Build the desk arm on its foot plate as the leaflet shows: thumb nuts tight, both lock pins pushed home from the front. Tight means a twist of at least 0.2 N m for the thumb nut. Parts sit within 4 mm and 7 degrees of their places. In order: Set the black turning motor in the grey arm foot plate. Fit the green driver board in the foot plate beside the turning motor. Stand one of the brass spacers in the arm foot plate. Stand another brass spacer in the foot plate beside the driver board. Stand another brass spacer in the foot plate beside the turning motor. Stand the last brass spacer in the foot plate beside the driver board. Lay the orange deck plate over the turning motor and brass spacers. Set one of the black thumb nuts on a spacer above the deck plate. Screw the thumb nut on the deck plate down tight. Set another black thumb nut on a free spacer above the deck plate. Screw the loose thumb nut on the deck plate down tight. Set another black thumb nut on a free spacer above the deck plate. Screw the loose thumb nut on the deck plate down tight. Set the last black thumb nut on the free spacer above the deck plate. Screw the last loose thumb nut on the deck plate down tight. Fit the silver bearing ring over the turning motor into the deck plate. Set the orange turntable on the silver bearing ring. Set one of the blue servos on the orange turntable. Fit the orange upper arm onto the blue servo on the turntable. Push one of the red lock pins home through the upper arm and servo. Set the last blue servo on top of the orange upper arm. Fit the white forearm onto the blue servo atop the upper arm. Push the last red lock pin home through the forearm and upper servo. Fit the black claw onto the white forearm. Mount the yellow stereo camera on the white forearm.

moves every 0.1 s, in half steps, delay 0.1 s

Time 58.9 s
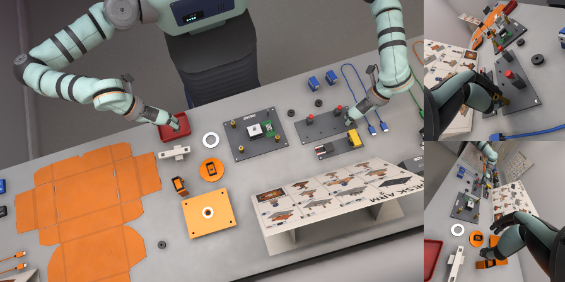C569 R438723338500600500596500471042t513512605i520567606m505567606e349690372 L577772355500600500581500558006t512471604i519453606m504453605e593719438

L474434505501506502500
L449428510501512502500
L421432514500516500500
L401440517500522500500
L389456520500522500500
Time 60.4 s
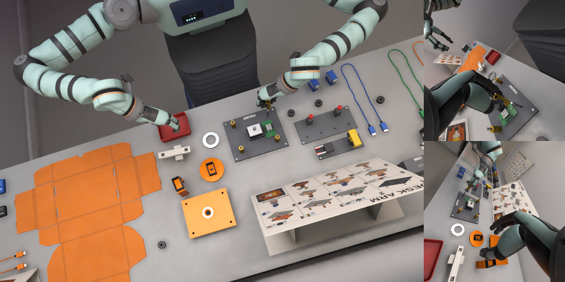C569 R438723338500600500596500471042t513512605i520567606m505567606e349690372 L511755366500600500598500521006t512471604i519453606m504453605e586718419

L501504502500502500500
hold
Lt500488497
hold
hold
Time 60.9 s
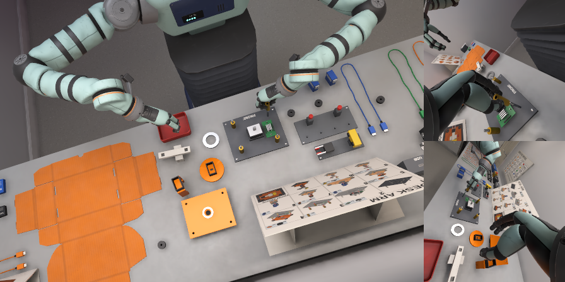C569 R438723338500600500596500471042t513512605i520567606m505567606e349690372 L511756366500600500598500520006t512471604i519453606m504453605e585720419

hold
L503498503
hold
hold
hold
L499498504499500502500
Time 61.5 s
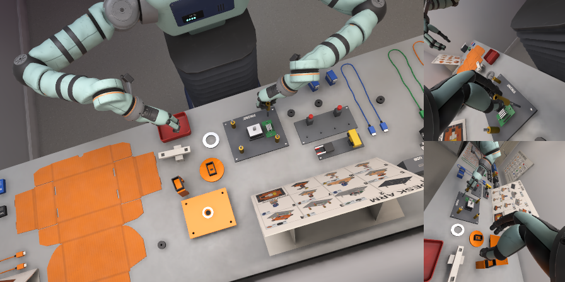C569 R438723338500600500596500471042t513512605i520567606m505567606e349690372 L511756366500600500598500520006t511471604i519454606m504453605e586720419

L500500506499500504500
L502506506499500504500
L501510504
L501512502
L500514500
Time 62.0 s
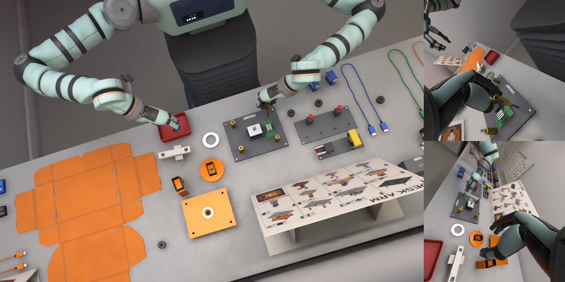C569 R438723338500600500596500471042t513512605i520567606m505567606e349690372 L511759367497600500598503520006t511471604i519454606m504453605e586722421

L499518502
L499524502
L501530502
L501534502
L501532502
